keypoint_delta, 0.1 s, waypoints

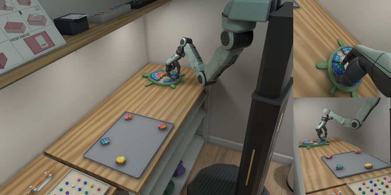R 136 817 1590, 13 99 -6, -95 14 28, 25, tips 19 25 148, 20 84 150, 8 54 75, -14 51 68. Base. Camera 893, -5 53 84, 100 9 0

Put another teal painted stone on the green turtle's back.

R507502521488502503518499498t501517497i502484497m500499501r500499501 B501500500
